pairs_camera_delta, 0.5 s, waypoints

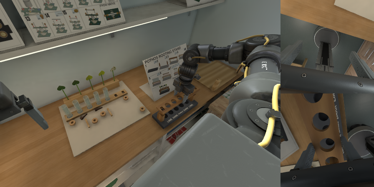R 240 23 807, 1 69 72, 58 59 -57, 59. L -270 97 279, 0 69 72, 77 -46 45, 110. Base. Head -40 46. Camera 1617, 0 -69 -72

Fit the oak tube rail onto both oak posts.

R: position x=+0 y=+15 z=+15 rotation rx=+0.2 ry=+0.0 rz=+0.0 grip=-14 | L: position x=-1 y=+0 z=+0 | base forward=+0 left=+0 turn_left=+0.1
